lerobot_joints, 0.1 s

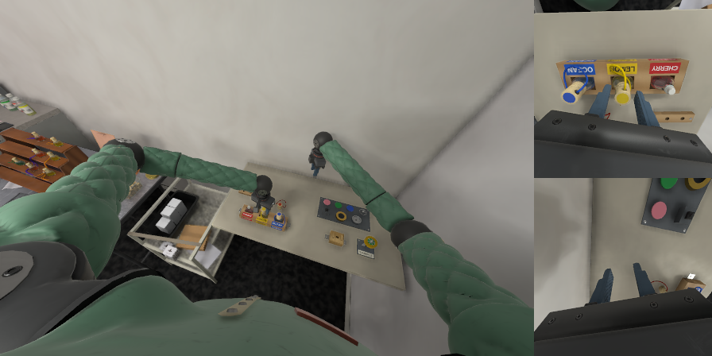R joints 45 19 -50 78 43 -97 -68, 864 -88 171, 0 0 -100, -95 -31 0, 36. L joints 65 42 -105 109 59 -67 -124, 607 144 89, 0 0 -100, 35 94 0, 41. Torso joints 945. Base. Camera 142 19 904, 63 15 -76, 22 -98 0
{"right_j1.pos": 44.8, "right_j2.pos": 18.7, "right_j3.pos": -49.5, "right_j4.pos": 77.8, "right_j5.pos": 43.2, "right_j6.pos": -97.4, "right_j7.pos": -67.9, "right_grip.pos": 33, "left_j1.pos": 64.9, "left_j2.pos": 41.9, "left_j3.pos": -105.1, "left_j4.pos": 108.9, "left_j5.pos": 59.2, "left_j6.pos": -67.3, "left_j7.pos": -124.3, "left_grip.pos": 38, "t1.pos": 944.9, "forward.pos": 0.0, "left.pos": 0.0, "turn_left.pos": 0.0}

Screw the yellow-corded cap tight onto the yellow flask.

{"right_j1.pos": 44.8, "right_j2.pos": 18.7, "right_j3.pos": -49.5, "right_j4.pos": 77.8, "right_j5.pos": 43.2, "right_j6.pos": -97.4, "right_j7.pos": -67.9, "right_grip.pos": 33, "left_j1.pos": 64.4, "left_j2.pos": 42.1, "left_j3.pos": -103.6, "left_j4.pos": 109.5, "left_j5.pos": 59.3, "left_j6.pos": -69.1, "left_j7.pos": -117.1, "left_grip.pos": 38, "t1.pos": 944.9, "forward.pos": 0.0, "left.pos": 0.0, "turn_left.pos": 0.0}
